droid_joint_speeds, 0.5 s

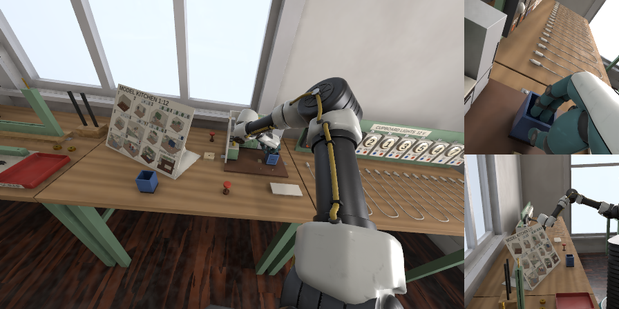R joints -33 128 87 90 -83 157, 414 -661 82, 0 -27 -96, -75 -64 18, 14, tips 15 32 124, 24 61 125, 7 62 125, -10 40 64, -21 38 57. Torso joints 199. Base. Head -45 30. Camera 146 -70 503, 51 -61 -61, -70 -71 13

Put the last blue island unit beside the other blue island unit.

[0.31, -0.01, 0.12, 0.18, -0.33, 0.08, 0.85, 0.000, 0.000, 0.000, 0.000, 0.000, 0.000, 0.000, 0.000, 0.000, 0.000, -0.001, 0.002, -0.001, 0.000, 0.002, 0.000, 0.000, 0.000, 0.000, 0.00, 0.00]
